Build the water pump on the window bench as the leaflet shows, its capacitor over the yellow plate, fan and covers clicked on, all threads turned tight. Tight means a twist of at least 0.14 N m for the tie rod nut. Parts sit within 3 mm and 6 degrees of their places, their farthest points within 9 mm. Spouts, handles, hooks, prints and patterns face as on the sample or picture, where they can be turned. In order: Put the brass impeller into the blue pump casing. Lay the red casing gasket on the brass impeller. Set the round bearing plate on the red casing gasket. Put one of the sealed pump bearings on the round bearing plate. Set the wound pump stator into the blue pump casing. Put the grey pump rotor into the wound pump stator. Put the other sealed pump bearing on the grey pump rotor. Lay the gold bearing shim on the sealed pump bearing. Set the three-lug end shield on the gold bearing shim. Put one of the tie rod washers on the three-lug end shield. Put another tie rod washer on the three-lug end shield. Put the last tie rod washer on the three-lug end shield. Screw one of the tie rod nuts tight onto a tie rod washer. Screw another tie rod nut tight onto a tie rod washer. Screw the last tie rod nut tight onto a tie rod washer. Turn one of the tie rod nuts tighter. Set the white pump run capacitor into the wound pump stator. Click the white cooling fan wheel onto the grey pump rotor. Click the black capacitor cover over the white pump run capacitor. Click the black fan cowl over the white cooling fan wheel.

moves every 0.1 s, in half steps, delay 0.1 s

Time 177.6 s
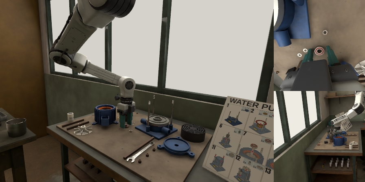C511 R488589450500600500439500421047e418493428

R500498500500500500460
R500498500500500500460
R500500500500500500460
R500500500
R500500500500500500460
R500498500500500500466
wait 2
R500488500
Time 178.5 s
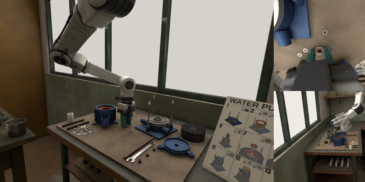C511 R488589450500600500439500421032e418493428

R503470500
R514444499
R532420496
R550408493
R560408493
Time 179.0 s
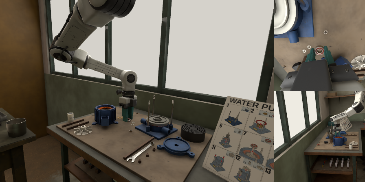C511 R493575450500600500439500420032e418487433

R570414491
R580422491
R589436489
R597452491
R595484490
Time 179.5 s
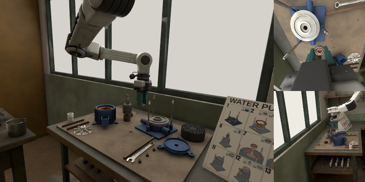C511 R514555448500600500439500421032e435484448

R585526490
R562558494
R535574497
R513564498
R503540498
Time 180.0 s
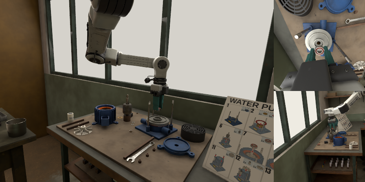C511 R531566446500600500439499420032e450494451

R500516500
R500504500
hold
hold
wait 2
R498512501
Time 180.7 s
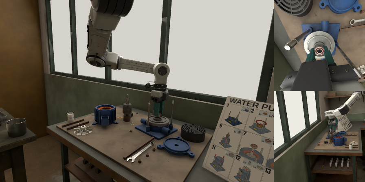C511 R531569446500600500439500421032e450495450

R498522501
R500520500
R500512500
hold
R500504500
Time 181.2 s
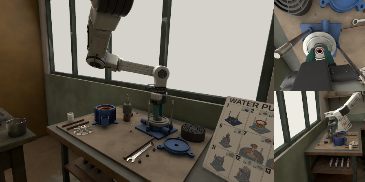C511 R531573446500600500439500421032e450497449

hold
hold
R500504500500500500510
hold
hold
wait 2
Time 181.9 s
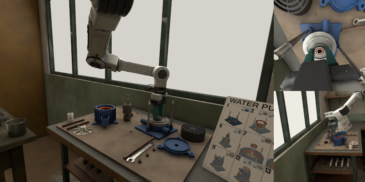C511 R531574446500600500439500420042e450497449

hold
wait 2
R499492498
R499486498
R500486500
R500492500
